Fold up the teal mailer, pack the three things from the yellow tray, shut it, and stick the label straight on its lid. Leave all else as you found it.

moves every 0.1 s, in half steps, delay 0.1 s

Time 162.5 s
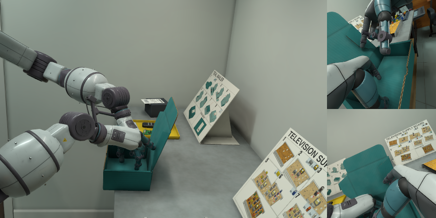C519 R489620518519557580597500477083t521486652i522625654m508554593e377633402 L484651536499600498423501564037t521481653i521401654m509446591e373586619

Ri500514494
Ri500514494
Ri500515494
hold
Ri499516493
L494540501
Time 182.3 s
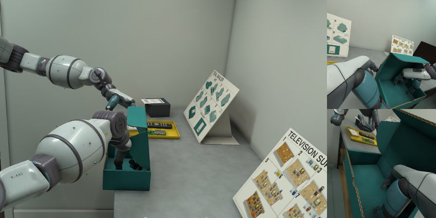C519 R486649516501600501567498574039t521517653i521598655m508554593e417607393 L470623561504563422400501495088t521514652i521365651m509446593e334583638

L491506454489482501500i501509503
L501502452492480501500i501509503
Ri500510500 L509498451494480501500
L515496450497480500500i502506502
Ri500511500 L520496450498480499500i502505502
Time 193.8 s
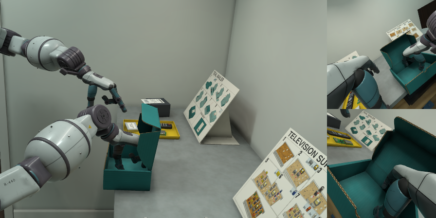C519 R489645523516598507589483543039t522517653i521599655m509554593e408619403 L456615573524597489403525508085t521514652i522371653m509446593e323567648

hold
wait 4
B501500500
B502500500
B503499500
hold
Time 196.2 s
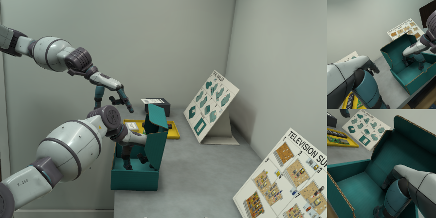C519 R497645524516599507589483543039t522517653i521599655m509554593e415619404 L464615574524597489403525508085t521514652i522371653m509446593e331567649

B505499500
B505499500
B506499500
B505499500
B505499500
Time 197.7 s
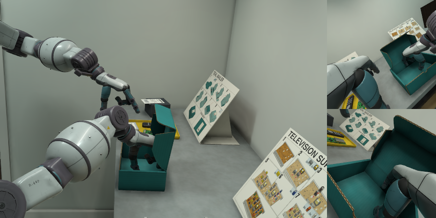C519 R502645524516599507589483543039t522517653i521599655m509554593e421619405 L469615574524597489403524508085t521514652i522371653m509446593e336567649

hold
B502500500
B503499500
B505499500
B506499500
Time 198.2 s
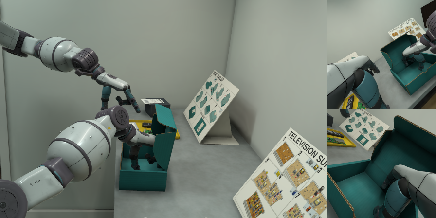C519 R503645524516598507589483543039t522517653i521599655m509554593e422619405 L470615574524597489403525508085t521514652i522371653m509446593e338567649

B507499500
B508498500
B510498500
B510498500
B511498500
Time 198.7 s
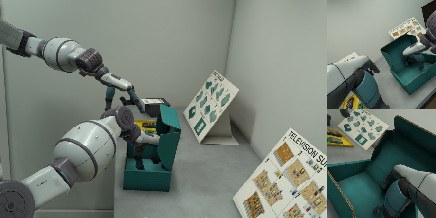C519 R508645525516598507589483543039t522517653i521599655m509554593e427619405 L475615574524597489403525508085t521514652i522371653m509446593e342567650

B511498500
B510499500
B509499500
B509498500
B508498500
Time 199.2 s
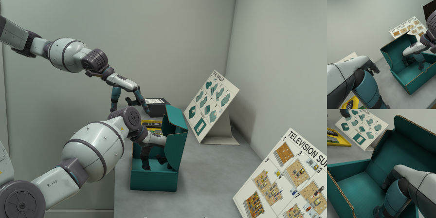C519 R513645525516599507589483543039t522517653i521599655m509554593e432619406 L480615575524597489403525508085t521514652i522371653m509446593e347567650

B507499500
B506499500
hold
B502500500
B502500500
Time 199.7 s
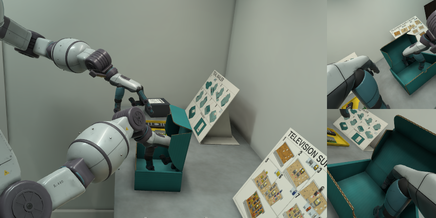C519 R516645526515599507589483543039t522517653i521599655m509554593e435619406 L483615575523597489403524508085t521514652i522371653m509446593e350567650

B504499500
B506499500
B506499500
B505499500
hold
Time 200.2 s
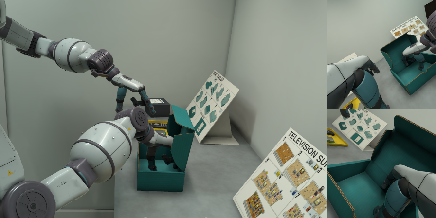C519 R518646526515599507589483543039t522517653i521599655m509554593e437619406 L486615576523597489403524508085t521514652i522371653m509446593e352567651

hold
hold
hold
hold
hold
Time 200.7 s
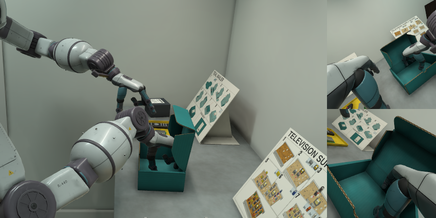C519 R518645526516598507589483543039t522517653i521599655m509554593e437619406 L485615576524597489403525508085t521514652i522371653m509446593e352567651

hold
hold
hold
hold
hold
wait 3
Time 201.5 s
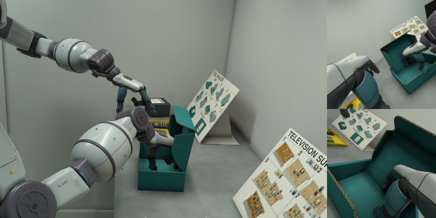C519 R518645526516599507589483543039t522517653i521599655m509554593e437619406 L485615576524597489403525508085t521514652i522371653m509446593e352567651

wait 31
Li501500500m500500503
Li504500501m499499522
Li506499501m498475548
Li507500501m497435555
Lm498435537
hold
Lm500478501
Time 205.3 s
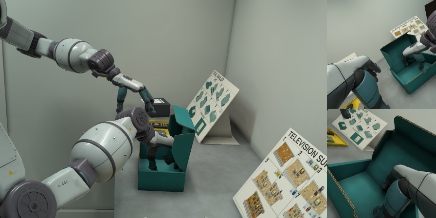C519 R518645526516599507589483543039t522517653i521599655m509554593e437619406 L485615576524597489403524508115t521514652i530371654m505385655e352567651

Lm500488500
hold
hold
R481466505501508496500 L507508526503516503500t500491502i500503501m500504500
R460430508502514494500 L517514552505530504500t500487502i500507501m500508500
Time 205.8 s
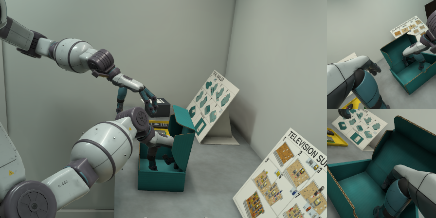C519 R518645526516598507589483542039t522517653i521599655m509554593e437619407 L485615576523597489403524509119t521514652i530371654m505370655e352566651

R451410504502516494500 L522514572506538502500t500485502i500510501m500511500
R452416489500514497500e502500507 L522514572506538502500t500487500i500510500m500511500
R449434464500512500500 L525514571507538503500t500490500i500509500m500511500
R445452437499510502500 L526514570506538505500t500491500i500510500m500511500
R445466422499510502500 L525514567506538505500t500491500i500510500m500511500
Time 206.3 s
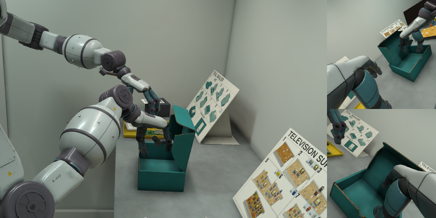C519 R506625522520598507593478530039t522517653i521599655m509554593e433621404 L491619593517598489411520542087t522494653i530386655m505386655e355557654

R450468416500508500500 L524512566506538502500t500489500i500510500m500511500
R464470411502504501500e471482415 L523512567506540502500t500491500i500510500m500511500
R478472403504502501500e471468399 L520516568507540503500t500491500i500510500m500511500
R489472399507500501500e467460391 L524516566507538503500t500499500i500509500m500505500
R489474396507500501500e458452386 L524516566509538505500t500499500i500504500m500504500
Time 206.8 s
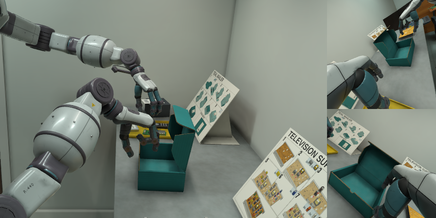C519 R496618499521597509594477526039t522517653i521599655m509554593e425615382 L496623610511599490431515570057t522480654i530402655m505404655e366560651

R488474397507500501500e457444385 L522516564509538505500t500503500m500501500
R489472406507500501500 L523512567509538505500t500493499i500505499m500504499
R492486440504500501500 L523518567509538505500t500499500i500502500m500501500
L523516567509538505500t500498500i500502500m500501500
L524518569511538506500i500499500m500499500
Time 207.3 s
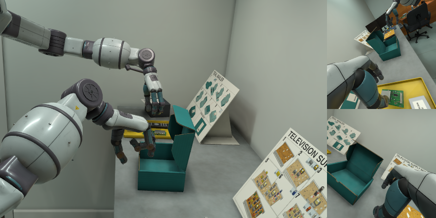C519 R493612478521597515594476524039t522517653i521599655m509554593e416604361 L501627627506600493458509590050t522478653i530407655m505407654e384563645

R503500503 L524518569511538506500t500499500
L525516567511538506500
L521512560511536506500
L513508539509524505500
hold
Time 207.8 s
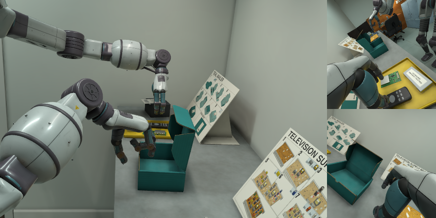C519 R494612478521597514594476524039t522517653i521599655m509554593e417605361 L507631643501600497489503599051t522478653i530407655m505406654e407561634

hold
hold
hold
hold
L503500500
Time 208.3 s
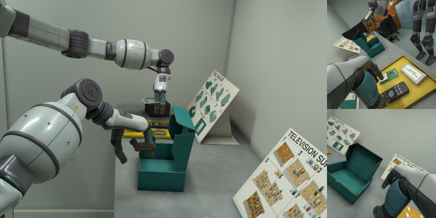C519 R494612479521597515594476524039t522517653i521599655m509554593e417604361 L507631644500600500491500600051t522478653i530407655m505406654e407560634

R501500498 L502498501
hold
hold
R500500500
hold
L501522498
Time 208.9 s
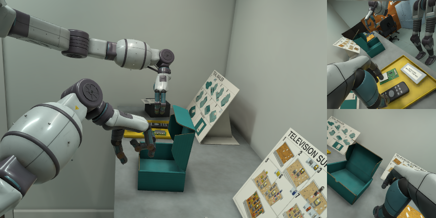C519 R494612478521597515594476524039t522517653i521599655m509554593e417604361 L507631645500600500491500600051t522478653i530407655m505406654e408560633

L501564498500496500500e513518484
L501584498
L502564501
L503534500
L499524502
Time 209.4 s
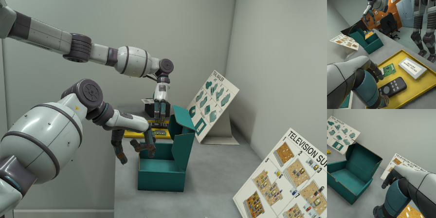C519 R494612478521597515594476524039t522517653i521599655m509554593e417604361 L508644644500600499489501599051t522478653i530407655m505406654e411565629

L497516500
hold
hold
hold
L500502500
L500504500
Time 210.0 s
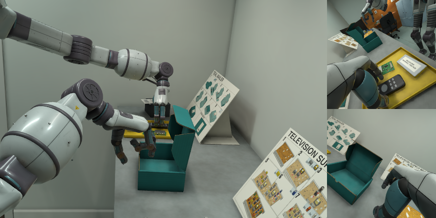C519 R494612478521597515594476524039t522517653i521599655m509554593e416604361 L507647644500600500489500599051t522478653i530407655m505406654e412566628

L500508500
L500510500
L500512500
L500510500
L500510500
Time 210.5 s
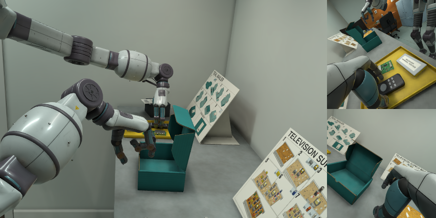C519 R494612478521597515594476524039t522517653i521599655m509554593e416604361 L507649644500600500489500599051t522478653i530407655m505406654e413567627

L500512500
L500512500
L500510500
L500500500
hold
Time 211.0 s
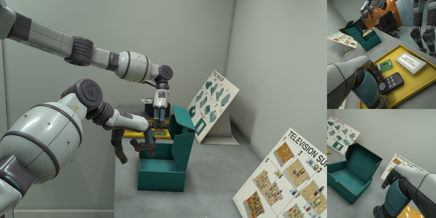C519 R494612478521597515594476524039t522517653i521599655m509554593e416604361 L507651644500600500489500599051t522478653i530407654m505406654e414567626

hold
hold
Lt499501500
hold
Lt500497500i500502500m500502500
Lt500495500i500505500m500505500
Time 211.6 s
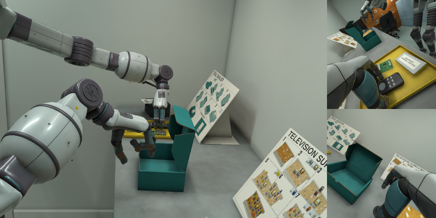C519 R494612478521597515594476524039t522517653i521599655m509554593e416604361 L507651644500600500489500599050t521478653i530407654m505406654e414567626

Lt500495500
Lt500495500i500505500m500505500
Lt500496500i500505500m500505500
Lt500500499
L500502500t500496499i500502500m501500500
Lt501489498i500504499m500501499
L500502500t501482497i500507498m500502499
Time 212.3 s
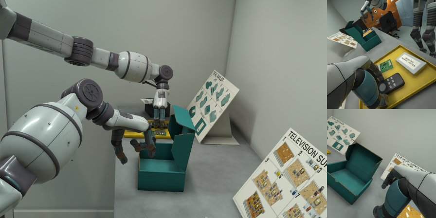C519 R494612478521597515594476524039t522517653i521599655m509554593e416604361 L507651644500600500489500599040t521474653i530414655m506412654e414567626

Lt501484497i500508498m500504499
Lt501484497i500510498m500506499
Lt501485497
hold
L500504500
hold
L500502500
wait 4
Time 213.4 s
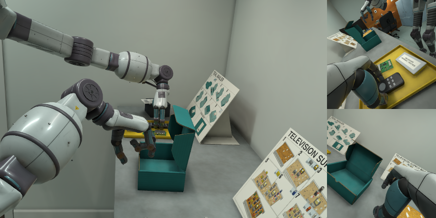C519 R494612478521597515594476524039t522517653i521599655m509554593e416604361 L507651644500600500489500599038t522472653i530414655m505413654e414567626

L500488500
L500472500
L502442501
L500422497500498500500
L493422477500494500500
L485440452500486500500
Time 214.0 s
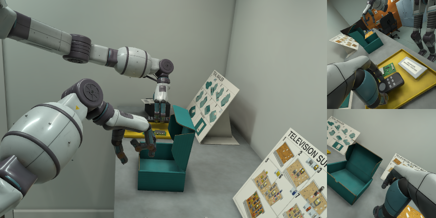C519 R494612478521597515594476524039t522517653i521599655m509554593e417604361 L507638644500600501488499599038t522472653i530414655m505413655e406563633

L476464421498478499500e412502552
L473476400498472499500e407504548
L470484388497470500500e413506540
L470486385496468499500e424506531
L470484385496468499500e432500527
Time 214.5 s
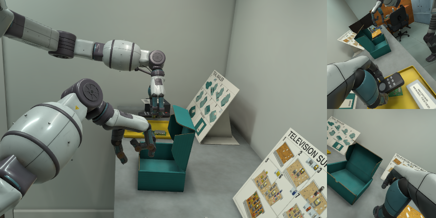C519 R494613478521597515594476524039t522517653i521599655m509554593e416604361 L501630621499600502467498594038t522472653i530414655m505413655e385564644

L471480386497468497500
L468488387497470500500
L470486388498470499500
L471484386498468499500
L471486386498468499500
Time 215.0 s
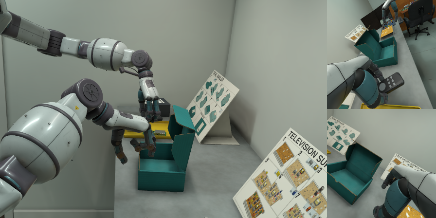C519 R494612478521597515594476524039t522517653i521599655m509554593e417604361 L494626593500600502442498582038t522472653i530414655m505413655e374563648

L471484386497470497500e490498502
L473486388498470499500
L488492387498468499500
L506502384497466500500
L518504383498466499500
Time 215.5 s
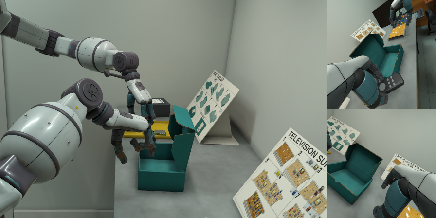C519 R494612478521597515594476524039t522517653i521599655m509554593e416604361 L488623564500600501422499562038t522472653i530414655m505413655e378567645

L524502385500466500500
L533506393500472500500
L547510401501480498500e583548436
L565514416501488498500e584536434
L577518431e580526436
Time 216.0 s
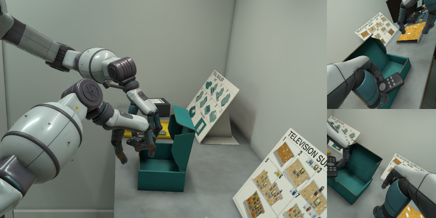C519 R494612478521597514594476524039t522517653i521599655m509554593e417604361 L497625536500600500409500541038t522472653i530414655m505413655e398580630

L572522456
L555526473
L530518491
hold
hold
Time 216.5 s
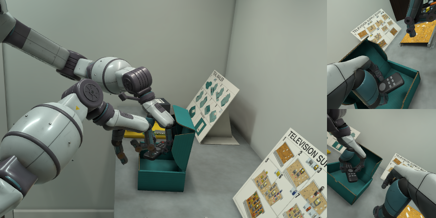C519 R494612478521597515594476524039t522517653i521599655m509554593e417604361 L511630527499600500408499540038t522472653i530414655m505413655e407583621

hold
L500502500
hold
L501512498
L503530500
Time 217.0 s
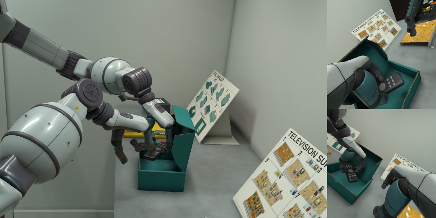C519 R494612478521597515594476524039t522517653i521599655m509554593e417604361 L510630527500600500409500540038t522472653i530414655m505413655e407583621

L504546498
L504548498
L503544500
L500540500
L500540500
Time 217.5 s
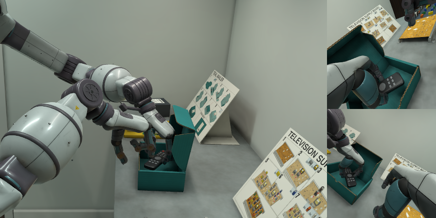C519 R494612478521597515594476524039t522517653i521599655m509554593e417604361 L511641527500600500409499540038t522472653i530414655m505413655e405588619

L500540500
L500532500
L499518502
hold
hold
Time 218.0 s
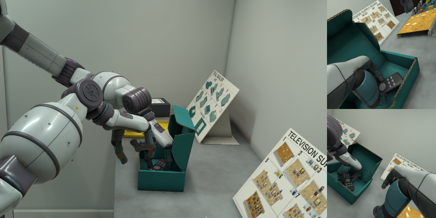C519 R494612478521597515594476524039t522517653i521599655m509554593e417604361 L511648527500600500409500540038t522472653i530414655m505413655e404591618

hold
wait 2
L500504500
L500508500m501506498
L500512500
L501512498e502498501
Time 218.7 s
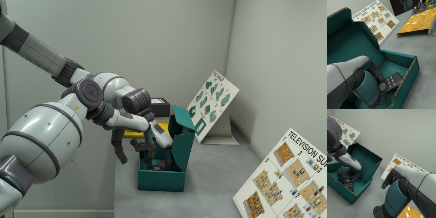C519 R494612478521597515594476524039t522517653i521599655m509554593e416604361 L511650527500600500409500540038t522472653i530414655m506413654e404591617

L500512500
L500512500
L500500500
hold
hold
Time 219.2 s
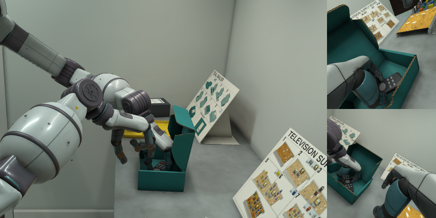C519 R494613478521597515594476524039t522517653i521599655m509554593e416604361 L511651527500600500409500540038t522472653i530414654m506413654e404591617

hold
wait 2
Lt501487498i499508498m500505498
L499500502t500495499i500503499m500502499
Lt500501500i500499500m500499500
hold
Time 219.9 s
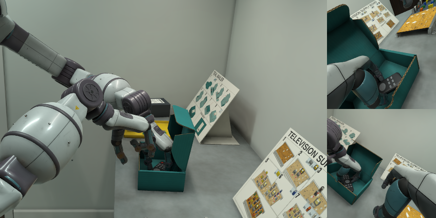C519 R494612478521597515594476524039t522517653i521599655m509554593e417604361 L511651527500600500409500540040t521473653i530413654m506412654e404591618

Li500499500m500499500
Lt500501500i500499500m500499500
Lt500502500i500498500m500497500
Lt500505500i500493500m500495500
Lt500504500i500493500m500496500
Lt500502500i500496500
hold
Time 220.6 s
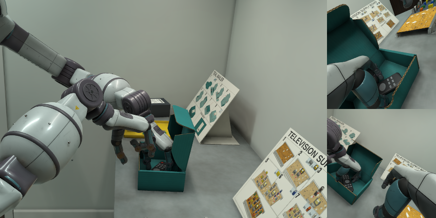C519 R494612478521597515594476524039t522517653i521599655m509554593e417604361 L511651527500600500409500540051t521478653i530406654m506406654e404591618

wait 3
Rt500499500i500501500
Rt500494501i501507501m499501509
Rt500484502i504517502m498507532
Rt500476500i506525500m497539555
Rt500476498i507518499m497564549
Rt500484497i505513497m496562527
Rm502540506
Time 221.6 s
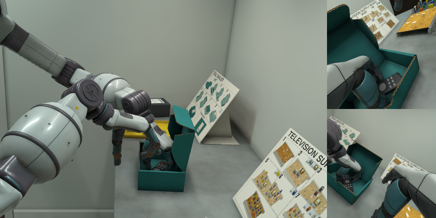C519 R494612478521597515594476524102t521490653i528625655m504601653e417604361 L511651527500600500409500540051t521478653i530406654m506406654e404591618

Rm502519500
hold
Rm501504500
Rt500505501i500499500m500499500 L500498500
Rt500509501i500496500m500494500 L498478499500502500500
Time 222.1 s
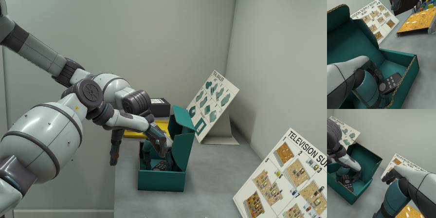C519 R494612478521597515594476524119t521486652i529628654m506630654e417604361 L511651527500600500409500540051t521478653i530406654m506406654e404591618

R499500502t500512501i500493500m500491500 L496452499
Rt500511500i501494499m500489500 L496434499
Rt500511500i501495498m500489500 L492434501
Rt500511500i500494499m500489500 L475430505499502502500
Rt500511500i500492500m500489500 L455426515e480466540
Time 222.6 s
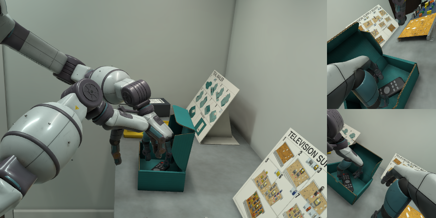C519 R494612478521597515594476524092t522503653i530616655m506616654e416605361 L510638527500600500409500541051t521478653i530406654m506406654e405586621

Rt500511500i500490500m500489500 L434444534e456466554
Rt500511500i500490500m500489500 L425468555500500500500e434470562
Rt500511500i500490500m500489500 L430486574
Rt500509500i500489500m500489500 L442490584
Rt500508500i500489500m500489500 L460492594
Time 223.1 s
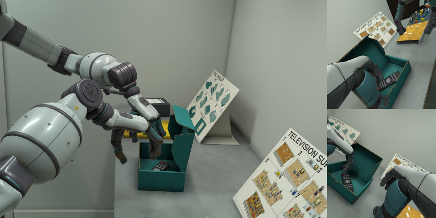C519 R494612479521597515594476524060t522520653i530601655m506599655e417605361 L493627540501600500409501542051t521478653i530406654m506406654e388578636

Rt500501500i500490500m500495500 L477494602
Rt500501500i500495500m500496500 L486494607
Rt500502500i500497500 L487492605e438450542
Rt500504500i500497500 L489496574
Rt500499500i500499500 L495498532
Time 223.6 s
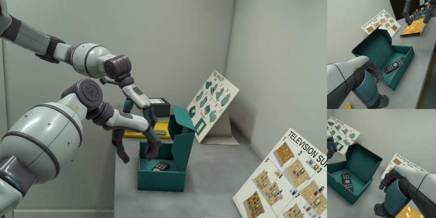C519 R494612479521597515594476524045t522525653i530590655m506590654e417604361 L488625566501600500409500542051t521478653i530406654m506406654e372567647

Rt500501500
hold
hold
hold
L499500502
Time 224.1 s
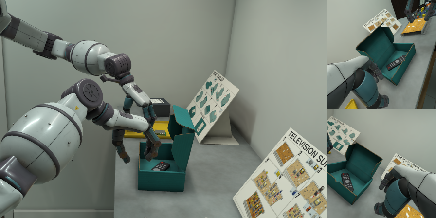C519 R494612478521597515594476524043t522526653i530589655m506589654e417605361 L487625567500600500409500542051t521478653i530406654m506406654e372567647

R497498503 L499500502
hold
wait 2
Li500499500
Lt500506501i498492502m500509496
Lt500518502i496483502m500526479
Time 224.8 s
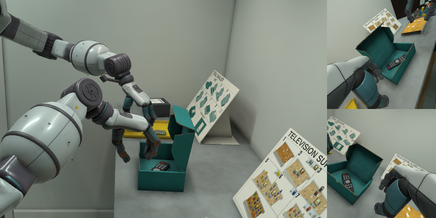C519 R494612479521597515594476524043t522526653i530589655m506589654e417605362 L487625567500600500409500542052t521478653i530405655m506407654e372567647

Lt500527500i493472499m502537455
Lt500528498i493474497m502526453
Lt500520497m502513466
Li498492498m501503482
Lm500501490
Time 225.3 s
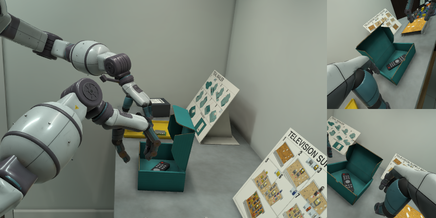C519 R494612479521597515594476524043t522526653i530589655m506589654e417605362 L487625567500600500409500542083t521512652i522372653m508445600e372567647

hold
L504502508500506500500t500498501i500503501m500500498
L513506531500518500500t500494502i500505502
L522508552498530499500t500491501i500508501
L528510561497536500500t500489501i500509501
